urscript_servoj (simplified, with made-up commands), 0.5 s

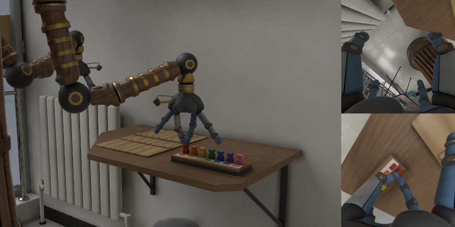R joints 83 6 -38 106 4 -111 -34, 403 -599 79, 0 0 -100, 98 -17 0, 0, tips 0 -9 179, 143 0 160, 0 7 179, -143 0 160. L joints -68 29 66 106 -29 -116 81, 592 84 175, 0 0 -100, 0 -100 0, 195, tips 0 110 179, 110 0 179, 0 -110 179, -110 0 179. Torso joints 518. Camera -939 -1260 432, 87 47 -17, 48 -88 0
right: servoj([1.4554, 0.1049, -0.6639, 1.8545, 0.0702, -1.9367, -0.5955])
right: rq_move(255)
right: set_thumb([0.000, -0.009, 0.179])
right: set_index([0.143, 0.000, 0.160])
right: set_middle([0.000, 0.007, 0.179])
right: set_ring([-0.143, 0.000, 0.160])
left: servoj([-1.1788, 0.5018, 1.1551, 1.8585, -0.5094, -2.0193, 1.4068])
left: rq_move(0)
left: set_thumb([0.000, 0.110, 0.179])
left: set_index([0.110, 0.000, 0.179])
left: set_middle([0.000, -0.110, 0.179])
left: set_ring([-0.110, 0.000, 0.179])
set_torso([0.518])

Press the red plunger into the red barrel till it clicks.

right: servoj([1.4542, 0.0921, -0.6560, 1.8077, 0.0611, -1.8797, -0.6091])
right: rq_move(254)
right: set_thumb([0.000, -0.005, 0.178])
right: set_index([0.139, 0.000, 0.163])
right: set_middle([0.000, 0.002, 0.177])
right: set_ring([-0.139, 0.000, 0.163])
left: servoj([-1.1769, 0.5055, 1.1511, 1.8528, -0.5143, -2.0179, 1.4089])
